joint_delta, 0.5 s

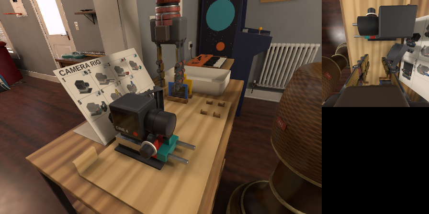R joints -6 17 27 91 0 45 -66, 602 62 214, -1 0 -100, 95 -31 -1, 43. Torso joints 277. Camera 542 529 394, 17 -85 -50, -98 -17 -6

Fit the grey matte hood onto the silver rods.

R539601462378495557743500
